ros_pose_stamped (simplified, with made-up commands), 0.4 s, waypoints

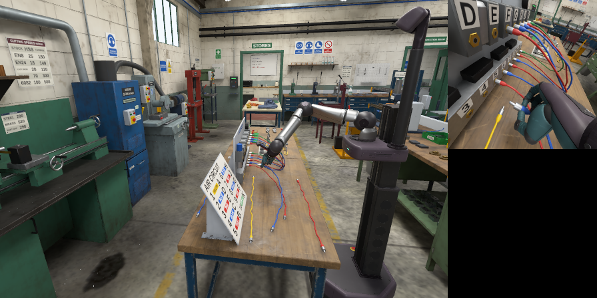R 648 -18 90, 37 -2 -93, -4 -100 1, 1, tips 19 35 106, 19 57 107, 7 45 63, -10 43 56, -22 42 51. Base. Camera 627 1512 709, 17 -94 -31, -99 -17 -2
pose: {position: {x: 0.6477, y: -0.0182, z: 0.0901}, orientation: {x: 0.982, y: -0.019, z: 0.189, w: 0.007}}
gripper: {position: 0.0009}
thumb: {thumb_x: 0.0194, thumb_y: 0.0353, thumb_z: 0.1055}
index: {index_x: 0.0189, index_y: 0.0570, index_z: 0.1072}
middle: {middle_x: 0.0065, middle_y: 0.0455, middle_z: 0.0626}
ring: {ring_x: -0.0100, ring_y: 0.0433, ring_z: 0.0560}
little: {little_x: -0.0219, little_y: 0.0416, little_z: 0.0507}
base: {forward: 0.0000, left: 0.0000, turn_left: 0.000}

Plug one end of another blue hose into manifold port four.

pose: {position: {x: 0.6988, y: -0.0371, z: 0.0551}, orientation: {x: 0.983, y: -0.018, z: 0.183, w: 0.006}}
gripper: {position: 0.0000}
thumb: {thumb_x: 0.0219, thumb_y: 0.0578, thumb_z: 0.0916}
index: {index_x: 0.0230, index_y: 0.0360, index_z: 0.0923}
middle: {middle_x: 0.0066, middle_y: 0.0451, middle_z: 0.0623}
little: {little_x: -0.0218, little_y: 0.0425, little_z: 0.0499}
base: {forward: -0.0001, left: 0.0001, turn_left: 0.000}
